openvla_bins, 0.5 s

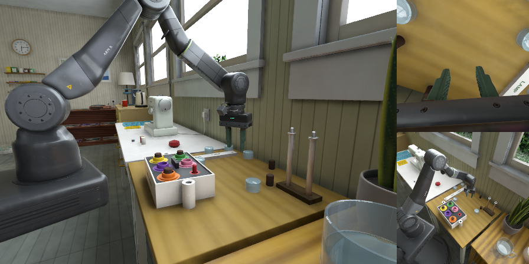R 140 48 756, 6 96 26, -82 -10 57, 42. Base. Camera 298, -1 -98 -19

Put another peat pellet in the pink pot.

217 137 144 133 137 126 96 128 128 128
